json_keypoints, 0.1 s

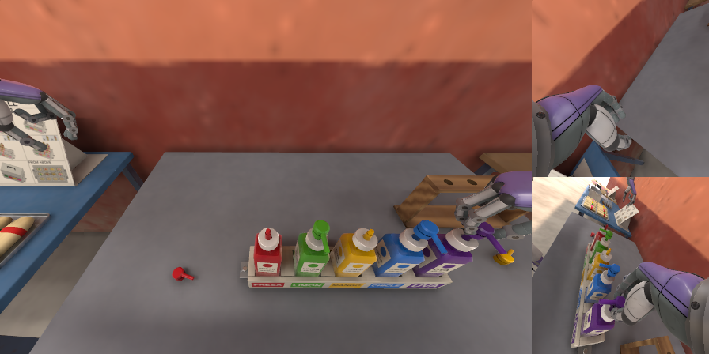R 324 -364 218, 1 3 -100, 47 88 4, 17, tips 16 30 124, 24 62 125, 5 63 124, -10 44 55. L 490 438 288, 0 0 -100, -86 51 0, 34, tips 15 -22 125, 24 -71 125, 6 -71 125, -10 -40 66. Base. Head 0 45. Camera 175 1 491, 71 0 -71, 0 -100 0
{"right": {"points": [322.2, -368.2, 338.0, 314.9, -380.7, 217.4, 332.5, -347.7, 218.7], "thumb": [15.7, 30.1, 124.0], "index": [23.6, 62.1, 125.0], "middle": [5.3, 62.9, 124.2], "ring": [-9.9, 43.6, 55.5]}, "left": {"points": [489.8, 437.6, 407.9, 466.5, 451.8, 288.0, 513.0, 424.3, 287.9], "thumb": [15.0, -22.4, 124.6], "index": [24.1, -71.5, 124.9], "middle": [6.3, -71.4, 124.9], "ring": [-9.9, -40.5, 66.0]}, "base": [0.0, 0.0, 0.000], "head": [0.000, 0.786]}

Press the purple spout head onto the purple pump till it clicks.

{"right": {"points": [322.7, -368.3, 332.7, 318.3, -374.4, 212.4, 329.0, -354.2, 213.1], "thumb": [16.7, 53.6, 115.5], "index": [21.5, 51.6, 120.9], "middle": [5.3, 52.3, 119.7], "ring": [-9.9, 43.7, 55.5]}, "left": {"points": [491.0, 436.9, 407.6, 467.6, 451.1, 287.7, 514.0, 423.7, 287.5], "thumb": [15.1, -22.4, 124.6], "middle": [6.3, -71.9, 124.9], "ring": [-9.9, -40.8, 65.5]}, "base": [0.0, -0.1, 0.000]}
